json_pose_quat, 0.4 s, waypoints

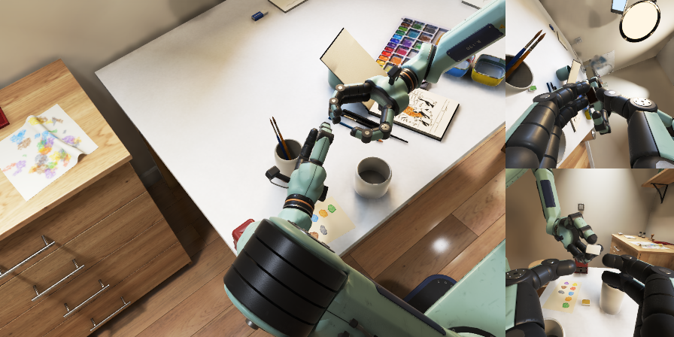R 573 2 209, 1 100 -4, 100 -1 1, 40, tips 0 -33 159, 15 28 160, -15 31 160. L 575 69 223, 57 -82 -6, -22 -22 95, 10, tips 0 22 177, 15 -9 177, -15 -13 179. Camera 165 466 975, 49 -26 -83, -60 -80 -10
{"right": {"position": [0.573, 0.002, 0.209], "rotation": [0.484, -0.513, -0.509, -0.494], "gripper": 0.040, "thumb": [0.000, -0.033, 0.159], "index": [0.015, 0.028, 0.160], "middle": [-0.015, 0.031, 0.160]}, "left": {"position": [0.575, 0.069, 0.223], "rotation": [0.614, 0.720, 0.107, 0.307], "gripper": 0.010, "thumb": [0.000, 0.022, 0.177], "index": [0.015, -0.009, 0.177], "middle": [-0.015, -0.013, 0.179]}}

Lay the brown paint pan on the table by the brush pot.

{"right": {"position": [0.540, -0.078, 0.221], "rotation": [0.426, -0.560, -0.546, -0.455], "gripper": 0.042, "thumb": [0.000, -0.034, 0.159], "index": [0.015, 0.031, 0.160], "middle": [-0.015, 0.032, 0.160]}, "left": {"position": [0.575, 0.079, 0.269], "rotation": [0.574, 0.750, 0.043, 0.328], "gripper": 0.000, "thumb": [0.000, 0.019, 0.176], "index": [0.015, -0.008, 0.177], "middle": [-0.015, -0.009, 0.177]}}
